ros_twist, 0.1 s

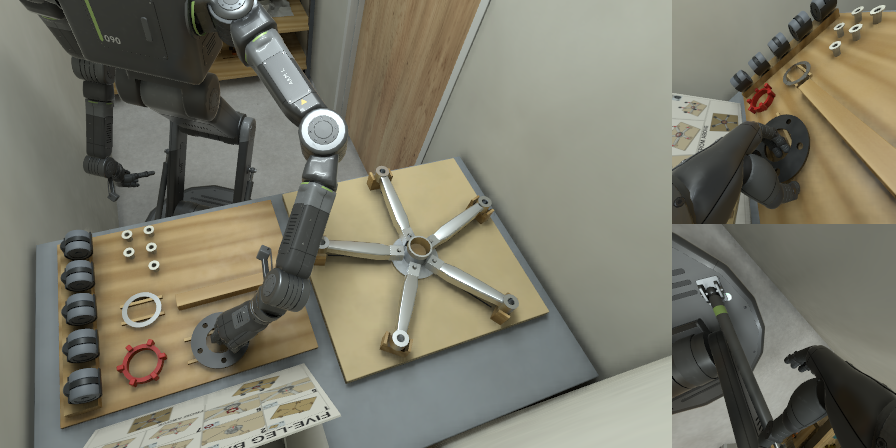R -42 -211 488, -65 53 -54, 3 -69 -72, 96, tips 15 -12 123, 21 106 124, 4 106 125, -12 107 122, -28 104 102. L 533 369 845, -2 4 -100, -49 87 4, 43, tips 15 -18 124, 24 -75 125, 6 -76 125, -10 -40 66, -22 -39 60. Base. Camera 812 534 1776, -55 -1 -84, -19 98 11

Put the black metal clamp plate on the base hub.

right_twist: {linear: {x: 0.000, y: 0.000, z: 0.000}, angular: {x: 0.00, y: 0.00, z: 0.00}}
right_gripper: {position: 0.096}
right_thumb: {thumb_x: 0.000, thumb_y: 0.000, thumb_z: 0.000}
right_index: {index_x: 0.000, index_y: 0.000, index_z: 0.000}
right_middle: {middle_x: 0.000, middle_y: 0.000, middle_z: 0.000}
right_ring: {ring_x: 0.000, ring_y: 0.000, ring_z: 0.000}
right_little: {little_x: 0.000, little_y: 0.000, little_z: 0.000}
left_twist: {linear: {x: 0.000, y: 0.000, z: 0.000}, angular: {x: 0.00, y: 0.00, z: 0.00}}
left_gripper: {position: 0.035}
left_thumb: {thumb_x: 0.000, thumb_y: -0.020, thumb_z: 0.000}
left_index: {index_x: 0.001, index_y: 0.020, index_z: -0.001}
left_middle: {middle_x: 0.000, middle_y: 0.031, middle_z: -0.001}
left_ring: {ring_x: 0.000, ring_y: 0.000, ring_z: 0.000}
left_little: {little_x: 0.000, little_y: 0.000, little_z: 0.000}
cmd_vel: {linear: {x: 0.000, y: 0.000}, angular: {z: 0.00}}
